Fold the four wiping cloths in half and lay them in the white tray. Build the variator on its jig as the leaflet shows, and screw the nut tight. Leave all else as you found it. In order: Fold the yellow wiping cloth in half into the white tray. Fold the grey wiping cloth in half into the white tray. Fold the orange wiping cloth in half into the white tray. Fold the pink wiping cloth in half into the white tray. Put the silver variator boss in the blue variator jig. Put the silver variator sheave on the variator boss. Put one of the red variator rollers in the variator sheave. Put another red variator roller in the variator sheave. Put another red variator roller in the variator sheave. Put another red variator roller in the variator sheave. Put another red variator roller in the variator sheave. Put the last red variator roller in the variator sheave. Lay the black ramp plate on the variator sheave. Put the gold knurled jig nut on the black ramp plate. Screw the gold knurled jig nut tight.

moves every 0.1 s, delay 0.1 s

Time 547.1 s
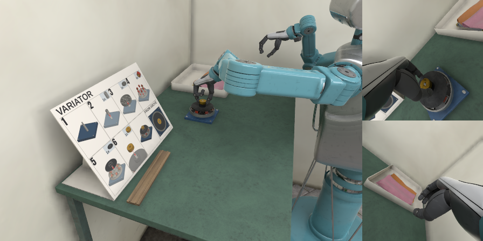C530 R607588576471594519422465552024t515527624i521566625m504566625e678606584 L522620504499600500587500451016t516475624i515433625m507455569e541561419

Lt495489498i506511497
Lt494488498i506511497
Lt494486498i506512497
Lt494485499i504513498
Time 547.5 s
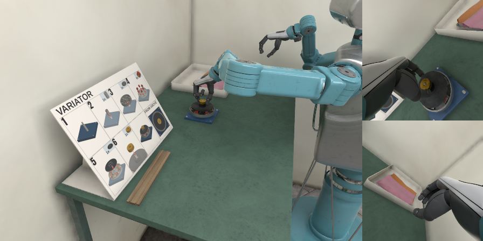C530 R607588576471594519422465552024t515527624i521566625m504566625e678606584 L522620504499600500587501451015t510475624i521435625m507455569e541561419

Lt496485499i502513498
Lt499486499i500512498
Lt496497500i504502500
Lt495501500i504498500
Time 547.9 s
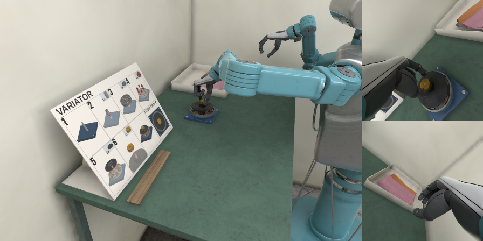C530 R607588576471594519422465552024t515527624i521566625m504566625e678606584 L522620504499600500587500451006t500469625i530440626m507455569e541561419

Lt496502500i503497500
Lt502506499i497493499
Lt512509500i490491500
Lt518509500i483491500
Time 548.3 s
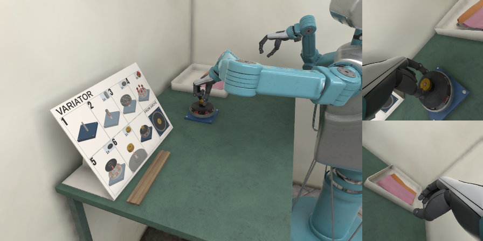C530 R607588576471594519422465552024t515527624i521566625m504566625e678606584 L522620504499600500587500451010t497471625i533437626m507455569e541561419

Lt517505499i485496500
Lt510499499i491502499
Lt504492499i497508499
Lt501489498i501512498
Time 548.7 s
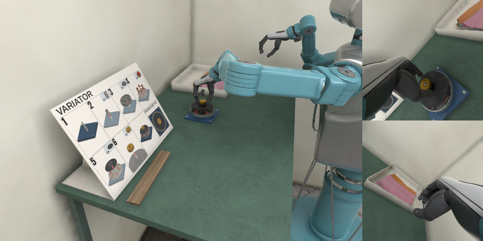C530 R607588576471594519422465552024t515527624i521566625m504566625e678606584 L522620504499600500587500451020t516478624i515430625m507455569e541561419

Lt498490498i501511498
Lt498490498i502510498
Lt496490498i503510498
Lt496489498i505510498
